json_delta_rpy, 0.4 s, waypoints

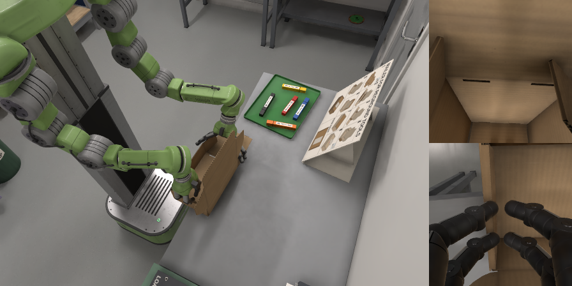R 458 -126 889, 0 0 -100, 6 100 0, 5, tips 19 -9 146, 18 12 146, -18 11 147, -18 -9 147. L 461 114 817, -3 -51 -86, 100 -3 -2, 126, tips 18 101 127, 18 -102 128, -18 -102 129, -18 103 128. Base. Camera 816 -459 1900, -31 47 -83, 90 44 -9

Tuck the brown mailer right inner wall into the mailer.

{"right": {"position": {"x": -0.3, "y": -0.1, "z": -19.4}, "grip": 0.00, "thumb": {"thumb_x": -0.4, "thumb_y": 4.3, "thumb_z": 0.5}, "index": {"index_x": 0.0, "index_y": -7.7, "index_z": 0.1}, "middle": {"middle_x": 0.0, "middle_y": -6.7, "middle_z": 0.0}, "ring": {"ring_x": 0.0, "ring_y": 4.2, "ring_z": 0.0}}, "left": {"position": {"x": -0.5, "y": -0.2, "z": 0.1}, "thumb": {"thumb_x": 0.0, "thumb_y": -0.5, "thumb_z": 0.3}, "index": {"index_x": 0.0, "index_y": -2.1, "index_z": -2.1}, "middle": {"middle_x": 0.0, "middle_y": -1.9, "middle_z": -1.7}, "ring": {"ring_x": 0.0, "ring_y": 1.3, "ring_z": -1.1}}, "base": {"forward": 0.0, "left": 0.1, "turn_left": 0.0}}
